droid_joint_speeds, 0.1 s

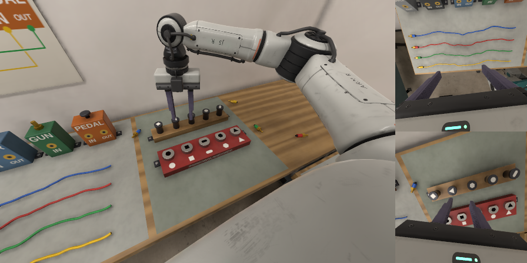R joints 98 33 -88 84 -83 97 80, 515 -172 110, -1 0 -100, -47 -88 1, 52. L joints -1 124 15 89 124 -101 8, 365 474 282, 0 0 -100, 0 -100 0, 128. Torso joints 368. Base. Head -28 46. Camera 141 -38 437, 61 -32 -72, -47 -88 0

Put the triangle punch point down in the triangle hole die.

[-0.21, -0.34, -0.09, -0.58, -0.18, -0.23, -0.19, 0.59, -0.01, 0.01, 0.01, 0.00, 0.01, 0.00, 0.01, 0.00, 0.000, 0.000, 0.000, 0.00, 0.00, 0.00]
